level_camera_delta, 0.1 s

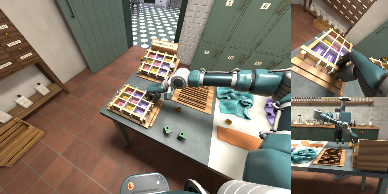R 40 496 375, -5 100 -3, -89 -3 45, 7, tips 15 36 125, 24 58 125, 7 58 126, -10 40 63, -20 36 58. Base. Camera 555, 0 78 63, 100 0 0

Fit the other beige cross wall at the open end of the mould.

R500500500500500500498t500499500i500501500m500501500r500500500l500501500
